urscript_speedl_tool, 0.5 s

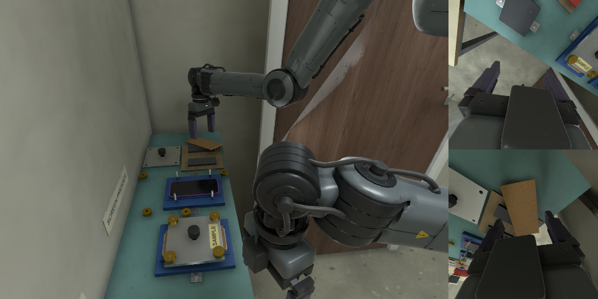R -87 458 868, 2 99 -17, 63 12 77, 88. L 70 388 225, 0 100 0, -47 0 88, 94. Base. Camera 517, 0 53 85, 100 1 0

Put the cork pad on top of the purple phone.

speedl(in_tool([0.000, 0.001, 0.009, 0.00, 0.00, 0.00]), a=5) # right
rq_move(15) # right
speedl(in_tool([0.000, 0.000, 0.000, 0.00, 0.00, 0.00]), a=5) # left
rq_move(0) # left
set_base([0.000, 0.000, 0.000])
